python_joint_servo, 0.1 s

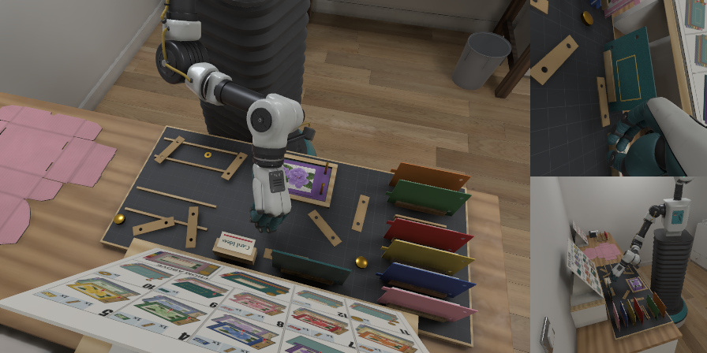R joints 6 29 92 -8 -77 21, 420 -512 75, -25 -37 -89, 88 -47 -5, 4, tips 15 38 124, 24 56 125, 6 56 125, -10 40 66, -21 39 59. Torso joints 428. Base. Camera 621 -739 725, -34 41 -85, 80 60 -3
arm.servo_j([0.103, 0.499, 1.600, -0.141, -1.338, 0.368])
arm.gripper.move(0.004)
arm.move_thumb(0.015, 0.038, 0.124)
arm.move_index(0.024, 0.056, 0.125)
arm.move_middle(0.006, 0.056, 0.125)
arm.move_ring(-0.010, 0.040, 0.066)
arm.move_little(-0.021, 0.039, 0.059)
torso.move(0.428)
base.move(0.000, 0.000, 0.000)

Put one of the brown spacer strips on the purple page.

arm.servo_j([0.078, 0.487, 1.575, -0.214, -1.191, 0.249])
arm.move_thumb(0.015, 0.037, 0.124)
arm.move_index(0.024, 0.057, 0.125)
arm.move_middle(0.006, 0.057, 0.125)
arm.move_little(-0.021, 0.039, 0.060)
